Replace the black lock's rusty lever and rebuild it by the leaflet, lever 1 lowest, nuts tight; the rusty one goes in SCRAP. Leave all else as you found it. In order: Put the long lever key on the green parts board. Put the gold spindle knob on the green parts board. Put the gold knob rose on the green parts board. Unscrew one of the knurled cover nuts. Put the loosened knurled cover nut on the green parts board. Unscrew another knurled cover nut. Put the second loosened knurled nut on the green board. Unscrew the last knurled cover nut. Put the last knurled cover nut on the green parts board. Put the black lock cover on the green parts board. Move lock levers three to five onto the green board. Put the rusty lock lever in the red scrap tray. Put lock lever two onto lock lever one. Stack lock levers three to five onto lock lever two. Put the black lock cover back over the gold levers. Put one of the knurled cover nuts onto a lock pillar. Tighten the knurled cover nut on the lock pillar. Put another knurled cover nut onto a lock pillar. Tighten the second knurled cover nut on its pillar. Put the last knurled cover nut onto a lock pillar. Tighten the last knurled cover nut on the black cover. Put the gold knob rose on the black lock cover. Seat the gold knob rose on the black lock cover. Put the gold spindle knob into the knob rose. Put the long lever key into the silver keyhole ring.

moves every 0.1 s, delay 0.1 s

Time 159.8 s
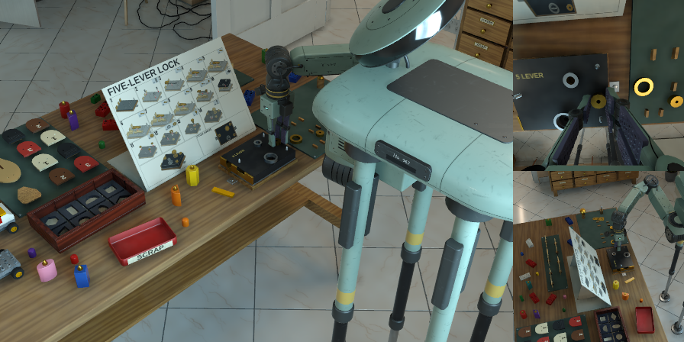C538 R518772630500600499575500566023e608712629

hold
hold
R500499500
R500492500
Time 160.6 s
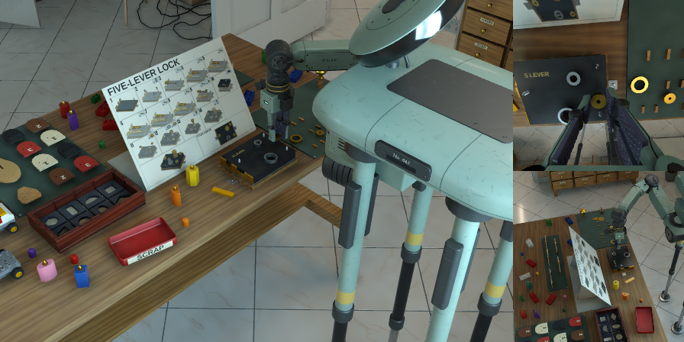C538 R518766631500600500576500565023e609709628

R521491515500516500500
R533501523500525500500
R542506529500532500500
R547509532500536499500
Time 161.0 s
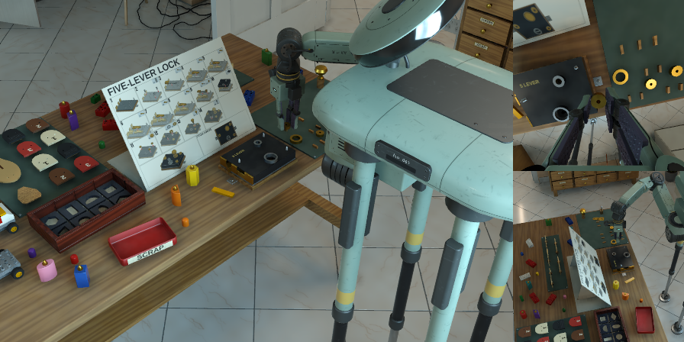C538 R527762637500600500589500546023e616707621

R549509534500537499500
R551509535501538499500
R551509535501539500500
R549509534501538500500e514503482
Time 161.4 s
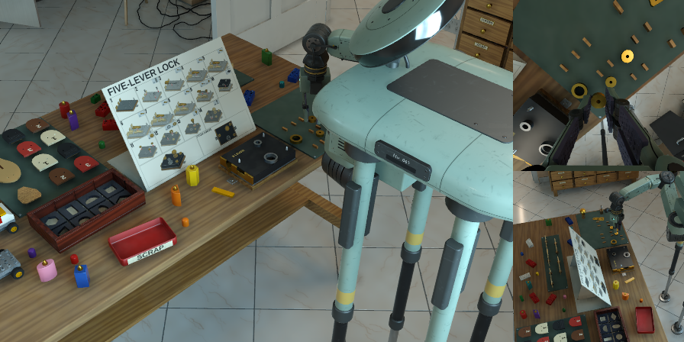C538 R547766651500600499600500494023e627707610

R547508532500535499500
R541508528500531499500
R533507523501526499500
R524510517501519499500
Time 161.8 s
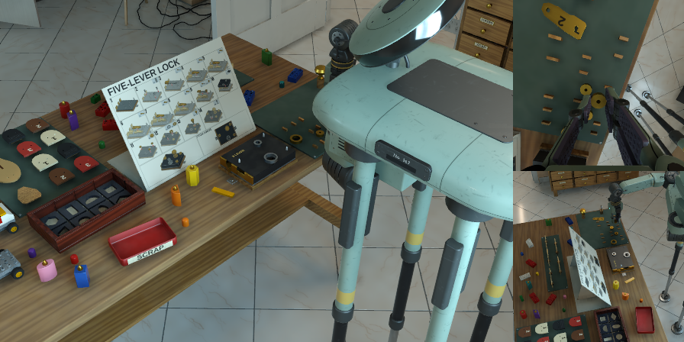C538 R566769665500600499584500446023e632708604

R517514512501513500500
R508520506500506500500
R502522502
R499520500
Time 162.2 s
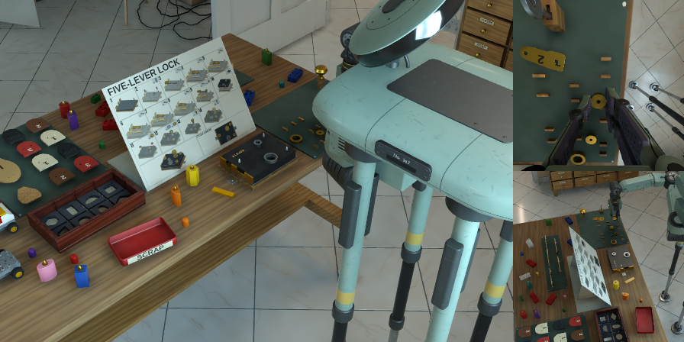C538 R574775671500600500571500430023e634710603

R499514500
R500506500
hold
hold
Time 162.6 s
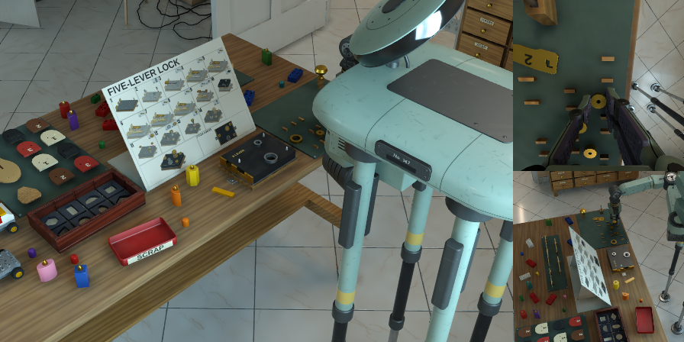C538 R574781671500600500571500430023e634713604

R500501499500500500513
hold
R500500500
hold
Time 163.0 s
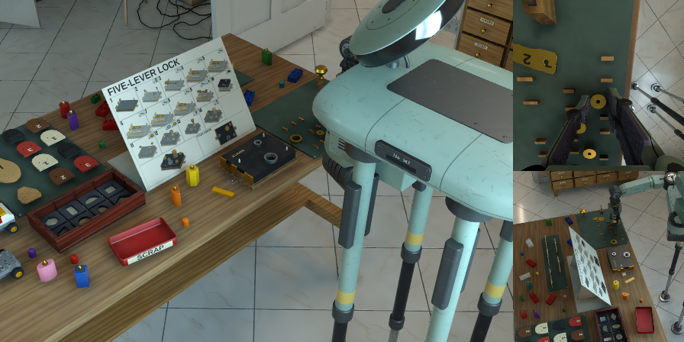C538 R574782670500600500571500430032e634713604

hold
hold
R500496500
R500488500
R498480499500498500500
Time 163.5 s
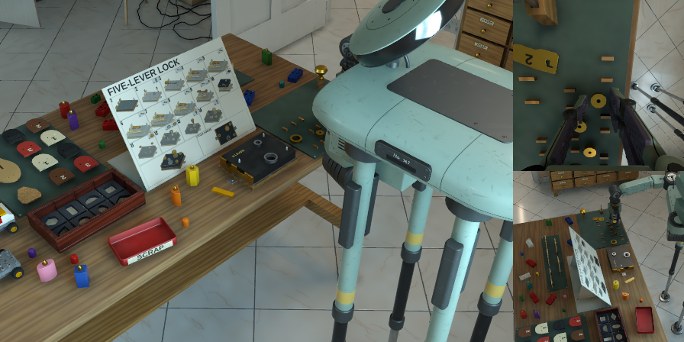C538 R574780670500600500571500430036e634713604

R494474496500494500500
R486477492500486500500
R475483486500476500500
R464490481500466500500
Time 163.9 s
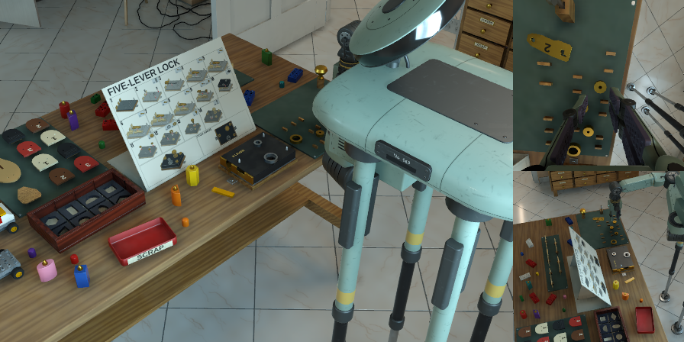C538 R570771668500600500580500440036e633709603

R456493475500457500500
R451494472499451500500
R449494472499450500500e486509525
R450494472499450500500
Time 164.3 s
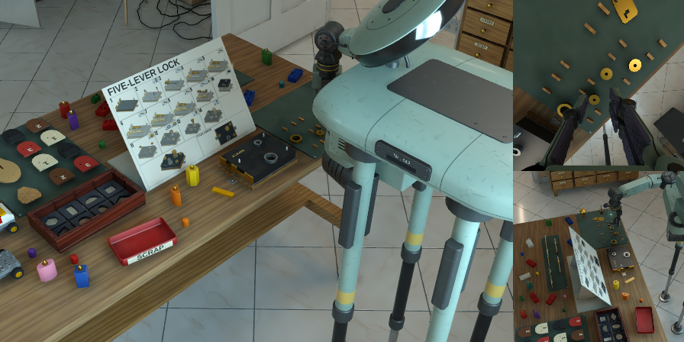C538 R552768657501600500600499499036e629709608

R449494471500449501500
R448493471500449501500
R449493472499450500500
R449494472499450500500
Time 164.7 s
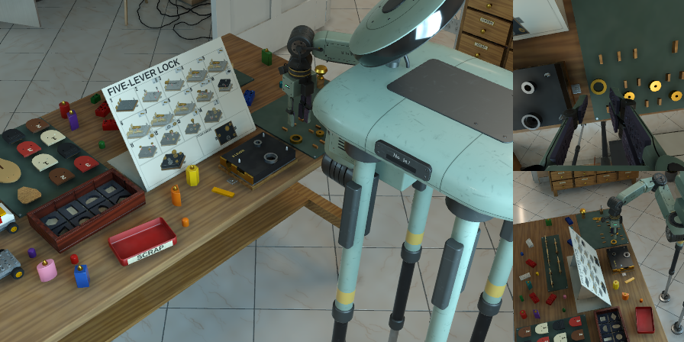C538 R531765645500600500575500566036e620712620

R452494473499452500500
R456494474500455501500
R463495479500463501500
R471501484499471501500
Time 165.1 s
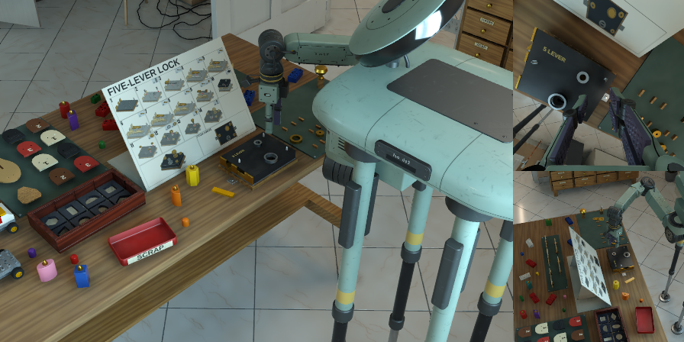C538 R512762634501600500518499598036e603713633

R480508489499480500500
R489516494500489500500
R495522497
R498522499500499501500
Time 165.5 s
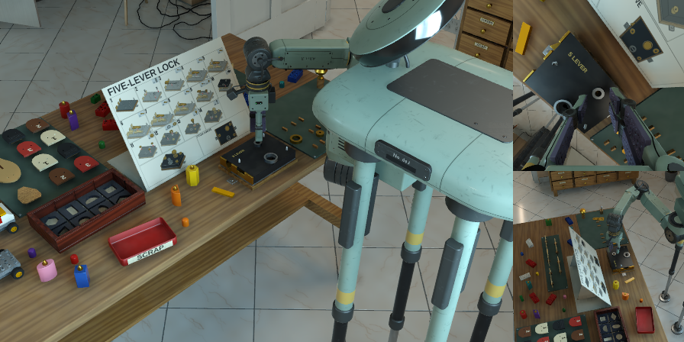C538 R505767630501600500493500600036e594716638

R500518500
R501511500
hold
R500501500
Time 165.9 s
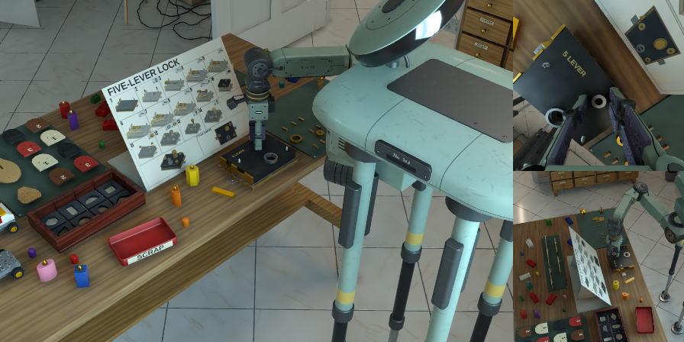C538 R504773629500600500492500600036e594719639

hold
hold
R500500501500500500476
hold
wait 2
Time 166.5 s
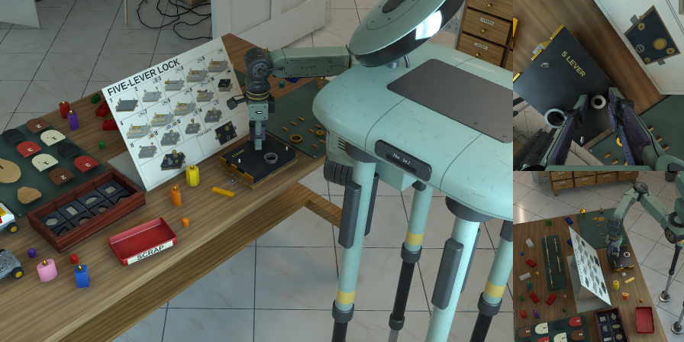C538 R504773630500600500492500600030e594720639

hold
hold
hold
hold
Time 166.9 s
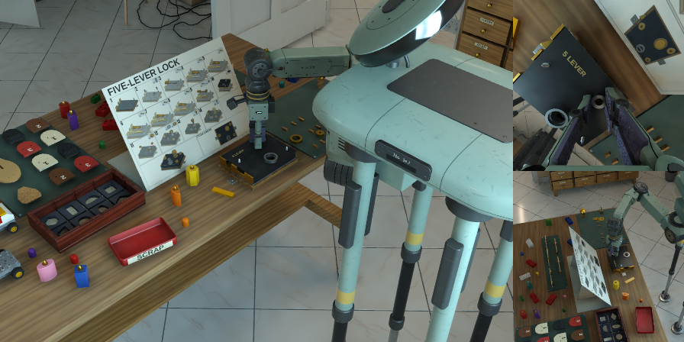C538 R504773630500600500492500600022e594720639

hold
hold
hold
hold
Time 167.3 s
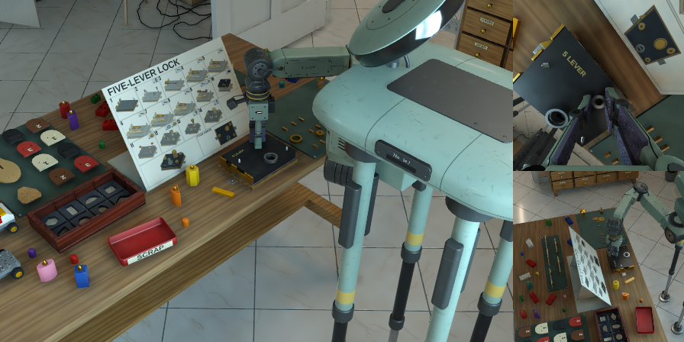C538 R504773630500600500493500600022e594720639

R500496501
R500488501
R500477501
R500466500
R502462502499502500500
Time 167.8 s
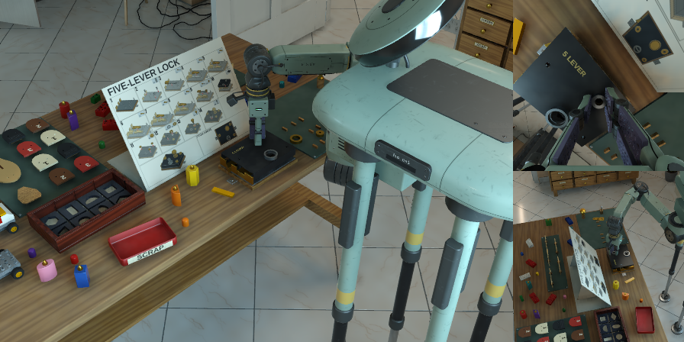C538 R504769630500600500493500600022e594717638

R505468506500505500500
R511479513500511500500
R517489520500518500500
R525496530499526500500
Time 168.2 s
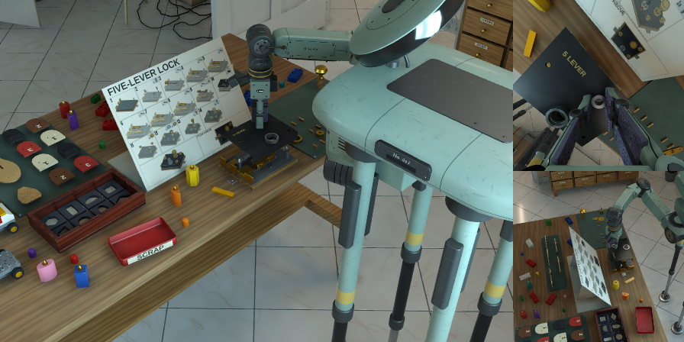C538 R507756632500600500500500600022e596711636

R532501539499534499500
R537503545500539499500
R538504547500541500500e523500485
R538504549500542500500e519500487
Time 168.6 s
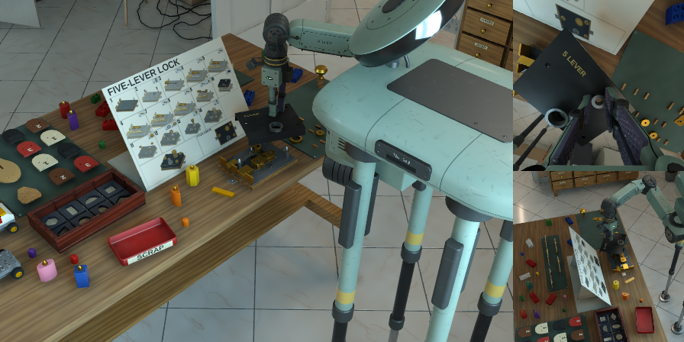C538 R518756648500600500545500589022e606710630

R535504551500541500500e512499491
R531503551501540499500
R526503549501537499500
R520504542501531500500
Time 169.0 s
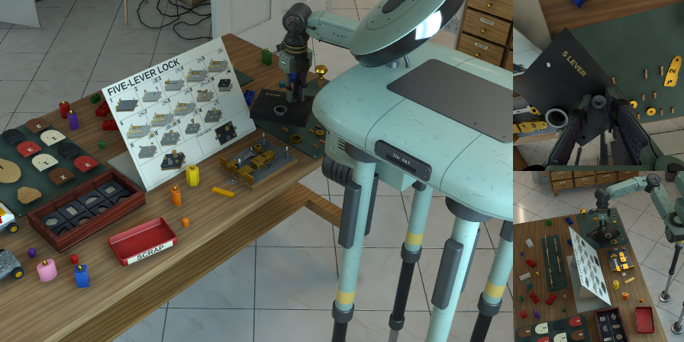C538 R533758669500600499588500548022e611710626

R515507534500525500500
R510513524500518500500
R505522515501511500500
R502529507501505500500
